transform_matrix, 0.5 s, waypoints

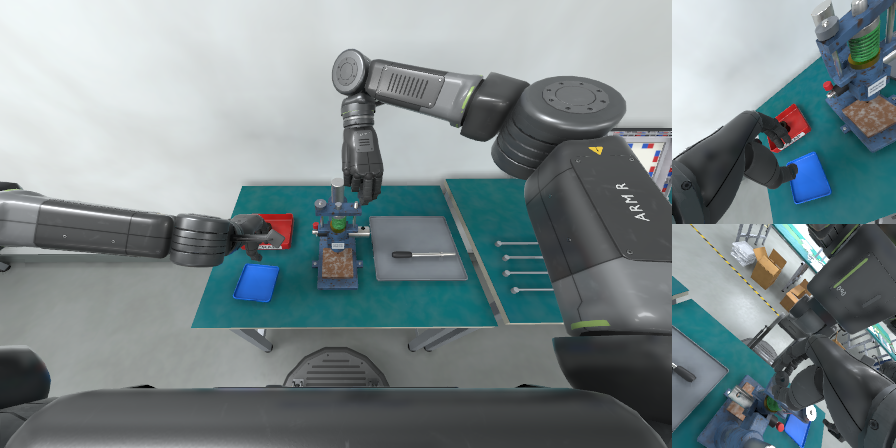R 432 -65 1087, -1 1 -100, -99 -14 0, 18, tips 14 28 124, 24 59 125, 5 62 125, -10 43 56, -22 42 51. L 358 186 971, 0 0 -100, -100 0 0, 32, tips 15 -23 124, 24 -70 125, 7 -70 125, -10 -40 66, -21 -39 59. Base. Head 0 52. Camera 71 1 1443, 61 0 -79, 0 -100 0
right matrix: 0.141 -0.990 -0.005 0.432 -0.990 -0.141 0.007 -0.065 -0.008 0.004 -1.000 1.087; gripper: 0.018; thumb: 0.014 0.028 0.124; index: 0.024 0.059 0.125; middle: 0.005 0.062 0.125; ring: -0.010 0.043 0.056; little: -0.022 0.042 0.051
left matrix: 0.004 -1.000 -0.001 0.358 -1.000 -0.004 0.003 0.186 -0.003 0.001 -1.000 0.971; gripper: 0.032; thumb: 0.015 -0.023 0.124; index: 0.024 -0.070 0.125; middle: 0.007 -0.070 0.125; ring: -0.010 -0.040 0.066; little: -0.021 -0.039 0.059
base: 0.000 0.000 0.000
head: -0.001 0.908

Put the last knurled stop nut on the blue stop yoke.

right matrix: 0.674 -0.738 -0.003 0.431 -0.738 -0.674 0.000 -0.046 -0.002 0.002 -1.000 1.082; gripper: 0.003; thumb: 0.017 0.049 0.117; index: 0.022 0.048 0.122; middle: 0.005 0.052 0.121; ring: -0.011 0.044 0.056; little: -0.021 0.041 0.051
left matrix: 0.004 -1.000 0.000 0.358 -1.000 -0.004 0.003 0.186 -0.002 0.000 -1.000 0.971; thumb: 0.015 -0.023 0.125; ring: -0.010 -0.040 0.065
